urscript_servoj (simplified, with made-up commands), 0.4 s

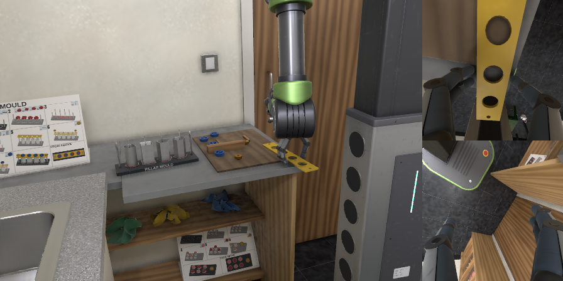R joints -37 -42 129 -4 -109 -2, 179 -160 904, 26 16 -95, 72 62 31, 126, tips 0 -75 146, 12 74 147, -12 74 147. L joints -14 -24 114 37 -74 109, 311 96 880, 0 0 -100, 19 -98 0, 63, tips 0 40 145, 12 -40 147, -12 -40 146. Torso joints 757. Base. Camera -814 583 1384, 93 -14 -33, -17 -98 -6
right: servoj([-0.6495, -0.7408, 2.2499, -0.0626, -1.8941, -0.0430])
right: rq_move(0)
right: set_thumb([0.000, -0.075, 0.146])
right: set_index([0.012, 0.074, 0.147])
right: set_middle([-0.012, 0.074, 0.147])
left: servoj([-0.2487, -0.4196, 1.9883, 0.6503, -1.2900, 1.9107])
left: rq_move(127)
left: set_thumb([0.000, 0.040, 0.145])
left: set_index([0.012, -0.040, 0.147])
left: set_middle([-0.012, -0.040, 0.146])
set_torso([0.757])
set_base([0.000, 0.000, 0.0000])

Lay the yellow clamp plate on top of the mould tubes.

left: rq_move(158)
left: set_thumb([0.000, 0.035, 0.145])
left: set_index([0.012, -0.031, 0.147])
left: set_middle([-0.012, -0.031, 0.146])
set_base([0.000, 0.000, 0.0001])
